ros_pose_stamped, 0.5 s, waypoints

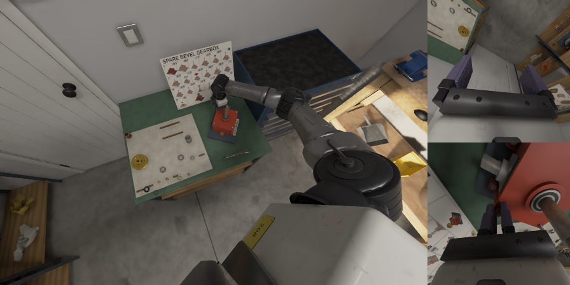R 537 -420 929, 0 0 -100, -92 40 0, 12. L 486 395 1433, 0 0 -100, 0 100 0, 94. Base. Head -45 68. Camera 200 -40 1627, 26 -26 -93, -71 -71 0
right_pose: {position: {x: 0.5370, y: -0.4199, z: 0.9287}, orientation: {x: 0.549, y: -0.836, z: 0.001, w: 0.000}}
right_gripper: {position: 0.0120}
left_pose: {position: {x: 0.4864, y: 0.3951, z: 1.4328}, orientation: {x: 0.000, y: 1.000, z: 0.000, w: 0.000}}
left_gripper: {position: 0.0940}
base: {forward: 0.0000, left: 0.0000, turn_left: 0.000}
head: {pan: -0.784, tilt: 1.187}

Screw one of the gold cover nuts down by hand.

right_pose: {position: {x: 0.5363, y: -0.4200, z: 0.9298}, orientation: {x: 0.555, y: -0.832, z: 0.001, w: 0.000}}
right_gripper: {position: 0.0270}
left_pose: {position: {x: 0.4863, y: 0.3947, z: 1.4326}, orientation: {x: 0.000, y: 1.000, z: 0.000, w: 0.000}}
base: {forward: 0.0001, left: -0.0001, turn_left: 0.000}
